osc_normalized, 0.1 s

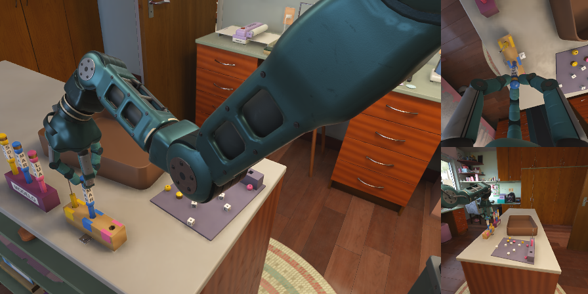R 550 -185 164, 0 0 -100, -92 -40 0, 15, tips 0 -15 153, 14 8 152, -13 8 152. Base. Camera 158 244 614, 20 -80 -56, -96 -28 6

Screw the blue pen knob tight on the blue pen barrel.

[-0.002, -0.001, 0.002, -0.001, -0.004, -0.301, 1.00, 0.000, 0.011, -0.006, -0.021, -0.012, -0.011, 0.015, -0.011, -0.012, 0.000, 0.000, 0.000]
